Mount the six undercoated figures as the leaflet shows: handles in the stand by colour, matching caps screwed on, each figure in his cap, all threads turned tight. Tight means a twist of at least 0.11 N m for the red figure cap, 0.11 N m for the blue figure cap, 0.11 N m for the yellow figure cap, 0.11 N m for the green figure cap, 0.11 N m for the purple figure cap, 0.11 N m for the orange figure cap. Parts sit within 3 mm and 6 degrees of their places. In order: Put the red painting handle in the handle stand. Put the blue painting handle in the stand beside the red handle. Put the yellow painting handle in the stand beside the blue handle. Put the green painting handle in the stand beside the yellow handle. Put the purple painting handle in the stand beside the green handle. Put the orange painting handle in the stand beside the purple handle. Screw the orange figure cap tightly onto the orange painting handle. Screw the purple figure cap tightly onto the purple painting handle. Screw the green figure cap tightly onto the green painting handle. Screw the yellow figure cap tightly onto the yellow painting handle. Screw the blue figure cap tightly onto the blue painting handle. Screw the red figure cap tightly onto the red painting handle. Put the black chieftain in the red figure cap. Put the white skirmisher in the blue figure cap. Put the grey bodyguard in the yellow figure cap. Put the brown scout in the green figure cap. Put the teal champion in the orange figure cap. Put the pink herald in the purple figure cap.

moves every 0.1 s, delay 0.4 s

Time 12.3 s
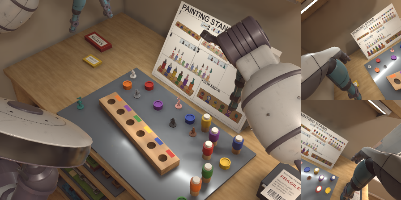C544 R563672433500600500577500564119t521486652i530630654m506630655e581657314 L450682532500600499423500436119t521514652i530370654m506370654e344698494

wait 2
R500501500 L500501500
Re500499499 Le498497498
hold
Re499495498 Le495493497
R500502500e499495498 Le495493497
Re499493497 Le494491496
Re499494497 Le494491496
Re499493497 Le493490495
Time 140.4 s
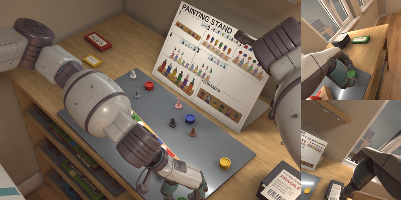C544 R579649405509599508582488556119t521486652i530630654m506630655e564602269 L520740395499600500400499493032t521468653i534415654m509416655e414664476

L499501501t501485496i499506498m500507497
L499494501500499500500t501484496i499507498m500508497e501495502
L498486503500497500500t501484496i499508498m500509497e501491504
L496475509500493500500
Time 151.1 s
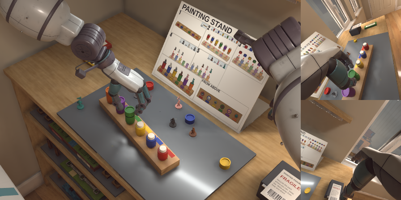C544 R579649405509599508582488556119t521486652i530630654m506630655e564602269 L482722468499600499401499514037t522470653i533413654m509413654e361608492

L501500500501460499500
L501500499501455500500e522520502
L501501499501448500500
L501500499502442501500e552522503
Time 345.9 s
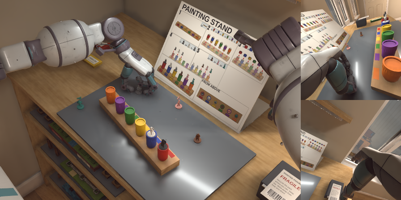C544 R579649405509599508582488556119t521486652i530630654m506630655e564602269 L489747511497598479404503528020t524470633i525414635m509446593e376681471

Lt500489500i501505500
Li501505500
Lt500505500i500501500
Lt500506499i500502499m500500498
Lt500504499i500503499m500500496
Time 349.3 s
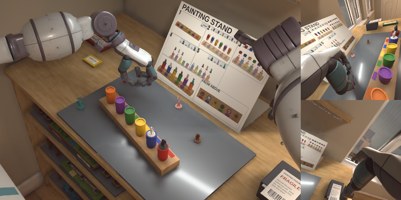C544 R579649405509599508582488556119t521486652i530630654m506630655e564602269 L490730503502598480400503501008t524464633i526425635m509446587e359677472

L502491463501467500500e502532473
L502493463500466500500
L502497462500466501500
L502499463500466501500
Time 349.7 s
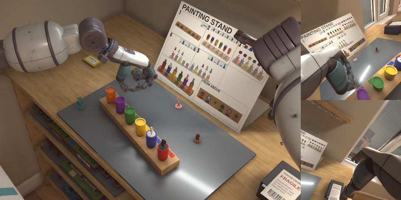C544 R579649405509599508582488556119t521486652i530630654m506630655e564602269 L490723488511598481409503460008t524464633i526425635m509446587e348681466

L503501463501467501500
L503503464500468502500
L503506469500472502500
L502507476500478502500e533522475
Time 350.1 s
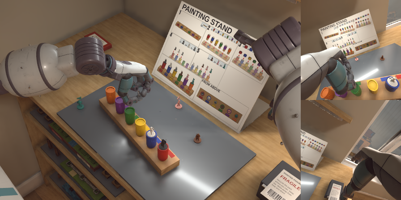C544 R579649405509599508582488556119t521486652i530630654m506630655e564602269 L491720474519597488437503423008t524464633i526425635m509446587e351695454

L501508484500485502500e523513484
L501506491500491502500
L501504496500496502500
hold
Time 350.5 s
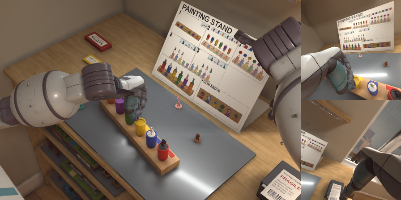C544 R579649405509599508582488556119t521486652i530630654m506630655e564602269 L492720460523597497476503403008t524464633i526425635m509446587e364710439

hold
hold
hold
hold
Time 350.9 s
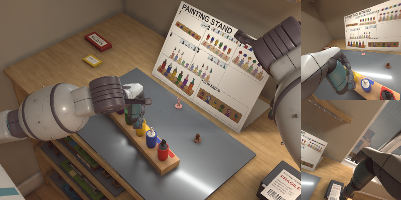C544 R579649405509599508582488556119t521486652i530630654m506630655e564602269 L492722456522598501491503400008t524464633i526425635m509446587e370714434

hold
L500502500
L501505500
L501507499
L500507500
L500506500
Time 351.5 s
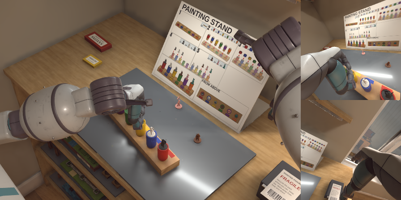C544 R579649405509599508582488556119t521486652i530630654m506630655e564602269 L492722456521598501491503400008t524464633i526425635m509446587e371714434

L500504500
L500502500
hold
hold
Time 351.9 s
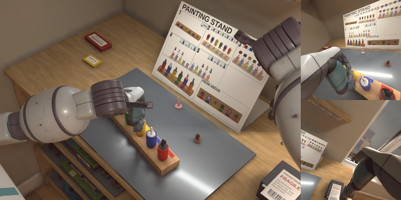C544 R579649405509599508582488556119t521486652i530630654m506630655e564602269 L492725456521598501490503400008t524464633i526425635m509446587e370715433

hold
Lt500499500i500501500
Lt500499500i500501500
Lt500501500i500499500
hold
L500500501t500502500i500498500
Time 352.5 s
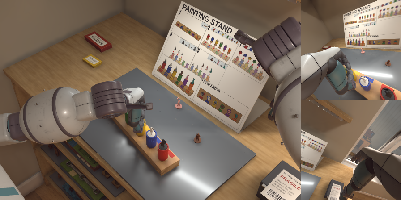C544 R579649405509599508582488556119t521486652i530630654m506630655e564602269 L492726456521598501491503400008t524464633i526425635m509446587e370715433

L500500503t500502500i499495500m500500502
L500500504t500501500m500500504
L501500504t500499500m500500505
L501500503
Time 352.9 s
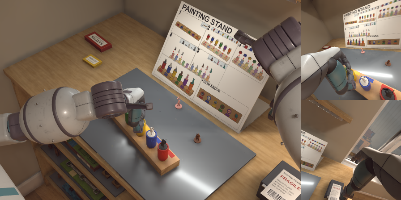C544 R579649405509599508582488556119t521486652i530630654m506630655e564602269 L492726456521598501490503400009t524465633i526424636m509446587e370715433

L500500502
L500500501
hold
hold
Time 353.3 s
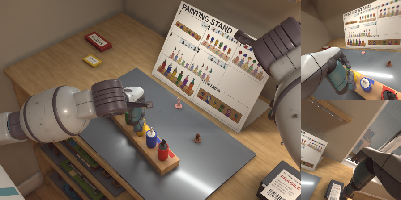C544 R579649405509599508582488556119t521486652i530630654m506630655e564602269 L492726457521598501490503400012t524465633i526419636m509446591e370714433

L499499497t500503500i500497499m500500501
L499496495t500506501i500494500
L500490496t500505500
L501484498
L501479500500502500500e507495509
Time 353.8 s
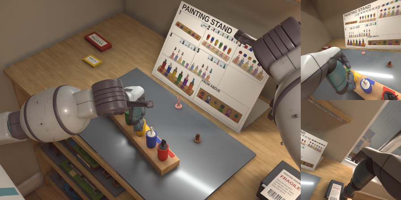C544 R579649405509599508582488556119t521486652i530630654m506630655e564602269 L492726458521598501490503400012t524465633i526419636m509446592e370714433

L503477500500505500500i499500500e506493513
L510480501500515500500e501488519
L517485501500525501500e495484524
L524489501500536500500e490478531
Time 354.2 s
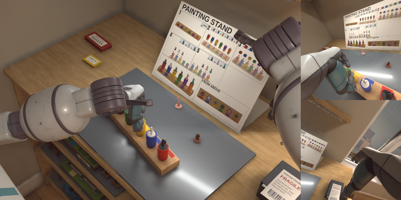C544 R579649405509599508582488556119t521486652i530630654m506630655e564602269 L492722456521598501491503400020t524470633i526413636m509446593e371714433

L529492500499542500500e489473534
L531496500499545499500e493471535
L533496501499546498500
L533503500498546499500
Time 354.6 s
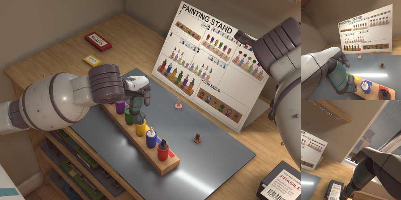C544 R579649405509599508582488556119t521486652i530630654m506630655e564602269 L496714456520598497472503404020t524470633i525413636m509446593e372710441

L534505501498545499500
L534508501498545498500
L534513500498544498500
L535518499498543499500
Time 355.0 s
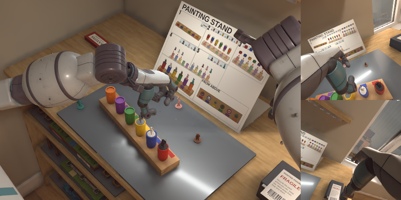C544 R579649405509599508582488556119t521486652i530630654m506630655e564602269 L508712455514598487422503438020t524470633i525413636m509446593e371699455

L535522499498541499500e558492501
L533528498498537499500
L529532498499532499500
L522530498500523500500
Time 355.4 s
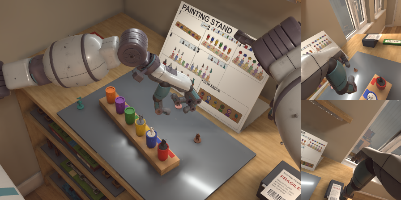C544 R579649405509599508582488556119t521486652i530630654m506630655e564602269 L521716455503598480400502495020t524470633i525413636m509446593e382689465

L515524499500514500500
L508517499500508500500
L504510500
L502504500501501499500
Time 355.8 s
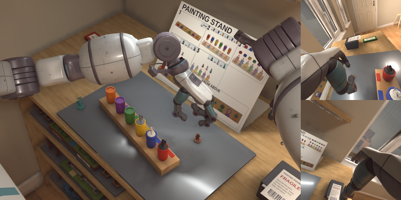C544 R579649405509599508582488556119t521486652i530630654m506630655e564602269 L533727454493598480412503546020t524470633i525413636m509446593e405686463

hold
hold
hold
hold
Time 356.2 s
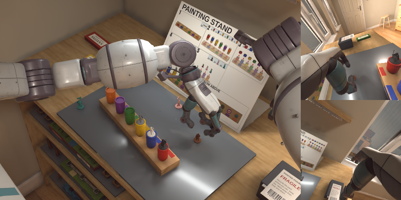C544 R579649405509599508582488556119t521486652i530630654m506630655e564602269 L538734453490598480419504559020t524470633i525413636m509446593e415686460

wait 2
L500505501
L499510501500500501500
L499517500
L500519500
L500520500
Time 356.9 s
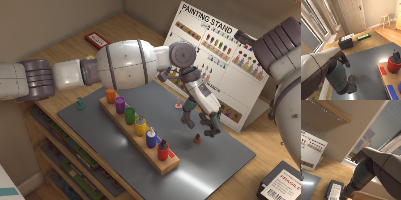C544 R579649405509599508582488556119t521486652i530630654m506630655e564602269 L538734453491598481419504559020t524470633i525413636m509446593e415686460

L500517499
L500514499
L500510500
L501507500
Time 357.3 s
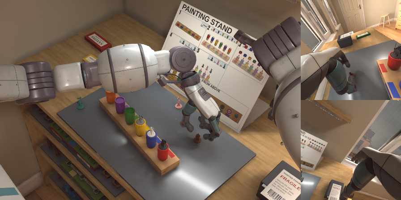C544 R579649405509599508582488556119t521486652i530630654m506630655e564602269 L538740454490598481419503559020t524470633i525413636m509446593e415687459

L501505500
L500504500
hold
hold
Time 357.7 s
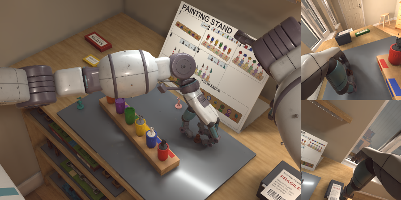C544 R579649405509599508582488556119t521486652i530630654m506630655e564602269 L538746454490598481419503559020t524470633i525413636m509446593e416689457

hold
L500501500t500497501i501504500
L500500500t500494501i501507500
Lt499490501i501510500
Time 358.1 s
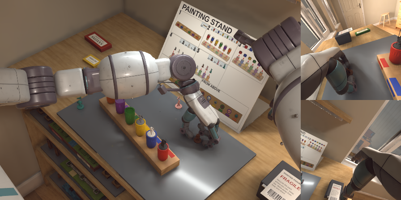C544 R579649405509599508582488556119t521486652i530630654m506630655e564602269 L538747454490598481419503559020t525470633i525413635m509446593e416689457

Lt499490500i500505500
Lt499495500
L500501500t500504499i500501499m500500498
Lm500500497
Lt500503499i500503499m500500496
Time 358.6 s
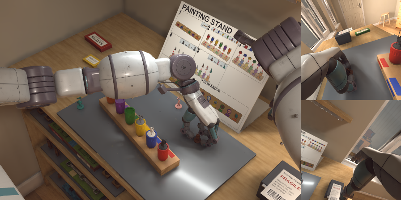C544 R579649405509599508582488556119t521486652i530630654m506630655e564602269 L538747454490598481419503559012t525466634i526420636m509446593e416689457

Li500502500m500500496
hold
Li500501500
Lt500499501i500501500
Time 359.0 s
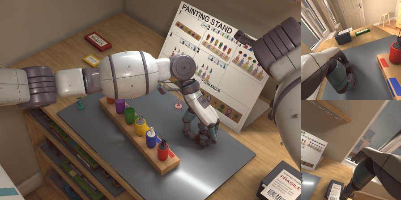C544 R579649405509599508582488556119t521486652i530630654m506630655e564602269 L538747454490598481419503559009t524464633i526423635m509446591e416689457

Lt500500501m499500506
Li500500501
Lt500499500i500501500m500500502
Lt500498499i500502499m500500497
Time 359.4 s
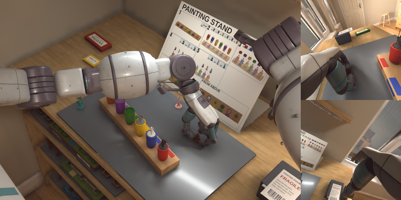C544 R579649405509599508582488556119t521486652i530630654m506630655e564602269 L538747454490598481419503559009t524465632i527425635m509446587e416689457

Lt500498500
Lm500500497
Lm500500498
Lm500500498
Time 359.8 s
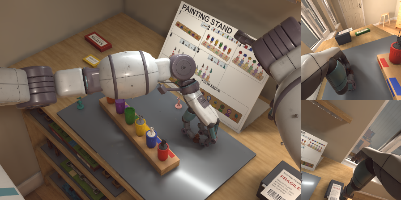C544 R579649405509599508582488556119t521486652i530630654m506630655e564602269 L538747454490598481419503559009t524464633i527425636m508446592e416689457

hold
L500500500
hold
L500498500
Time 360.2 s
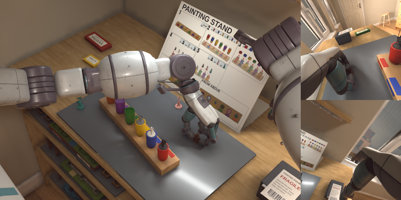C544 R579649405509599508582488556119t521486652i530630654m506630655e564602269 L538747454490598481419503559008t524464633i526425635m508446588e416689457

L500496500
L500492500
L500488500500498500500
L500482500500495500500
L499476500500492500500
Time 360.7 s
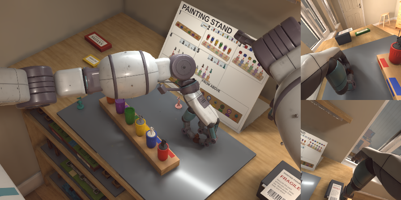C544 R579649405509599508582488556119t521486652i530630654m506630655e564602269 L538747454490598481419503559008t524464633i527425635m508446587e416689457

L497469500500488499500
L494463502500483499500e474496512
L490460502499479500500
L487458503499475500500
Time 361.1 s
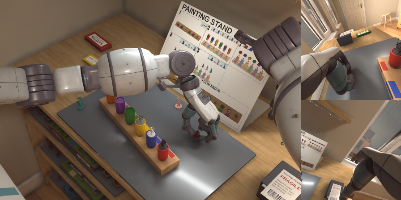C544 R579649405509599508582488556119t521486652i530630654m506630655e564602269 L538742454490598481418503556008t524464634i527425635m508446587e414688458

L483460504500471500500
L478462505500469500500
L473467506500469500500
L469473507499468500500
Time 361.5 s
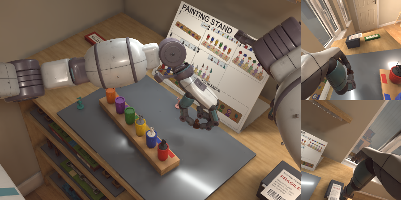C544 R579649405509599508582488556119t521486652i530630654m506630655e564602269 L536727454495598480407503537008t524464634i527425635m508446587e405687463

L466480508500467500500
L463486509500467500500
L461492509500467500500
L459497509500467500500
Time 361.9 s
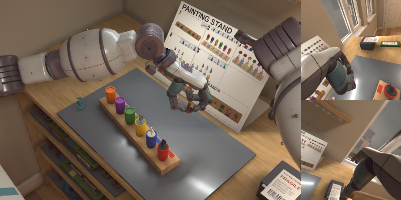C544 R579649405509599508582488556119t521486652i530630654m506630655e564602269 L528712456504598480400503496008t524464634i527425635m508446587e389687466

L459500509500468501500
L459501510500468501500
L460503510500469502500
L461508509501470502500t500497499i500502500
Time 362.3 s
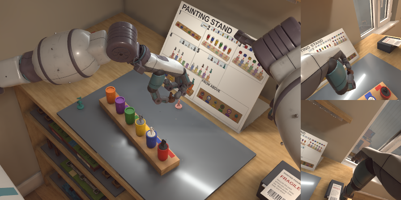C544 R579649405509599508582488556119t521486652i530630654m506630655e564602269 L513705460514598483413503451008t524464634i527425635m508446587e373689464

L465517508501472502500
L471530506500473502500
L480536504500477502500
L488535502500482502500
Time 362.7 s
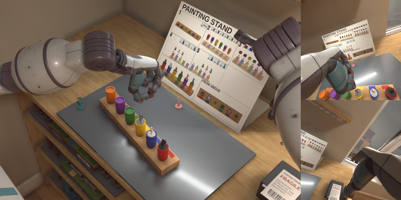C544 R579649405509599508582488556119t521486652i530630654m506630655e564602269 L497705465520597490443503418008t524464634i527425635m508446587e362694458

L494527501500488502500
L497518500500492502500
L498511500
hold
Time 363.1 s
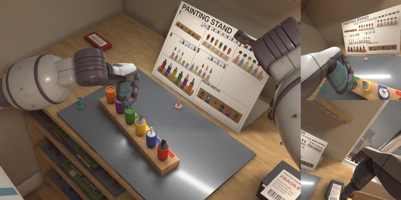C544 R579649405509599508582488556119t521486652i530630654m506630655e564602269 L485714468523597497477503403008t524463633i526425636m508446587e357701450

L500502500501500501500
hold
hold
hold
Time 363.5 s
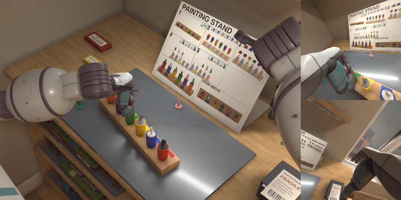C544 R579649405509599508582488556119t521486652i530630654m506630655e564602269 L483722468521598500489502401008t524463633i526425636m508446587e358705445

hold
hold
L499502500
L498504500
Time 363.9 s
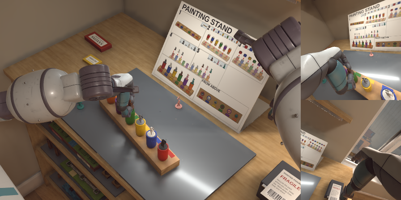C544 R579649405509599508582488556119t521486652i530630654m506630655e564602269 L483722469520598501489503401008t524463633i526425636m508446587e358705445

L498507500
L499507500
L500506500e497499500
L500504500e498499501
Le499499501
L499502500
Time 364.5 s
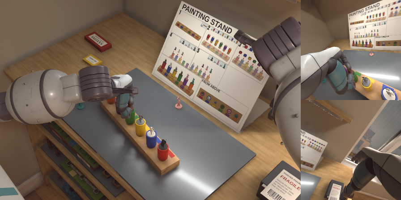C544 R579649405509599508582488556119t521486652i530630654m506630655e564602269 L483724469520598501489503401008t524463633i526425636m508446587e357705444

hold
hold
hold
Lt500499499i500501499
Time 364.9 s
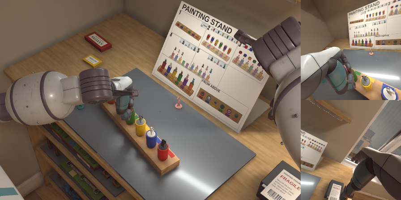C544 R579649405509599508582488556119t521486652i530630654m506630655e564602269 L483726468520598501489503401008t524463633i526425636m508446587e357705444

Lt499500500i500501500
Lt500501500i500499500
hold
L500500501t501502500i500498500
L501500503t500503500i499494500m500500502
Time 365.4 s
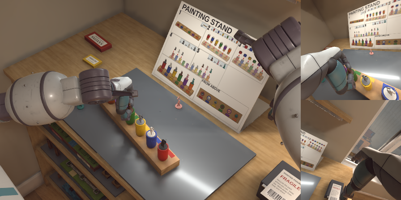C544 R579649405509599508582488556119t521486652i530630654m506630655e564602269 L483726468520598501489503401008t524464633i526425636m508446587e357705444

L501500504t500501500i499495499m500500504
L501500504t500499500m500500504
L500500503m500500503
L500500502t500498500
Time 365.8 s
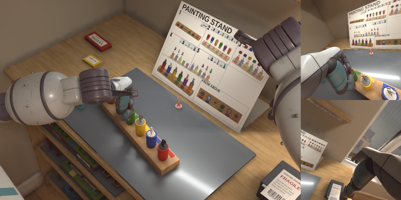C544 R579649405509599508582488556119t521486652i530630654m506630655e564602269 L483726469520598501489503401010t524465633i526423636m508446587e357705444

L500500501m500500501
hold
hold
L501499497t501503500i500498500
